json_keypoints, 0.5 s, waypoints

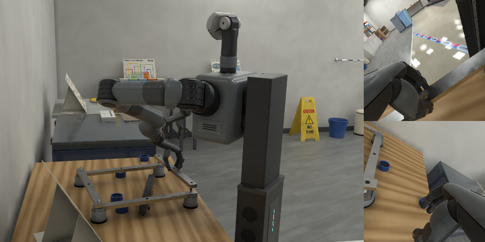R 499 -333 166, 0 0 -100, 95 30 0, 44, tips 17 17 123, 26 77 124, 6 77 124, -15 77 121. L 323 -63 105, -7 3 -100, 59 81 -2, 24, tips 17 -29 122, 26 -69 124, 6 -70 124, -15 -70 121. Base. Camera -602 1421 712, 50 -84 -22, -86 -52 3
{"right": {"points": [498.2, -332.7, 285.8, 468.1, -342.5, 165.7, 528.9, -323.3, 165.8], "thumb": [16.9, 16.7, 122.9], "index": [26.3, 77.2, 124.4], "middle": [5.6, 76.7, 124.3], "ring": [-15.3, 77.1, 120.8]}, "left": {"points": [331.6, -66.8, 224.6, 336.0, -45.2, 104.6, 310.0, -80.8, 105.4], "thumb": [17.4, -29.0, 122.5], "index": [25.6, -69.5, 124.3], "middle": [5.6, -69.9, 124.2], "ring": [-14.6, -69.6, 121.4]}, "base": [0.0, 0.0, 0.000]}

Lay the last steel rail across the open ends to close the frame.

{"right": {"points": [498.2, -332.4, 285.9, 468.2, -342.2, 165.9, 528.7, -323.1, 166.0], "thumb": [17.3, 16.4, 122.9], "index": [26.2, 77.4, 124.4], "ring": [-15.7, 77.2, 120.8]}, "left": {"points": [331.3, -67.1, 213.9, 331.3, -51.7, 94.0, 314.0, -75.3, 94.6], "thumb": [20.0, -55.1, 112.2], "index": [24.7, -52.0, 118.8], "middle": [5.6, -61.9, 121.6], "ring": [-14.7, -65.2, 120.4]}}
